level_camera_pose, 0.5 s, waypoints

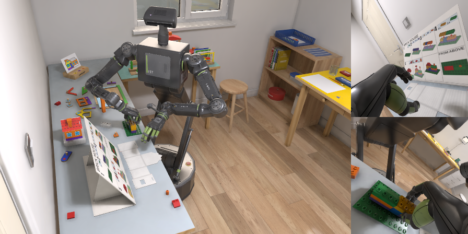R -229 1048 1469, 1 100 -2, 94 -1 33, 27, tips 15 25 124, 24 67 125, 7 67 124, -10 43 56, -22 41 51. L -124 996 1243, -36 82 -45, 26 55 79, 54, tips 15 -12 124, 23 -81 126, 7 -81 125, -10 -40 66, -21 -39 59. Base. Camera 1109, 2 56 83, 100 -3 0
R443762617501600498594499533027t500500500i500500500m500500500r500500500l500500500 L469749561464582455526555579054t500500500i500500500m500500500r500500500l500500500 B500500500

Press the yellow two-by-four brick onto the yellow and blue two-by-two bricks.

R440750615496600497597505523056t500485500i500515501m500515501r500498506l500498505 Lt501500500i500499500m500499500l501500499
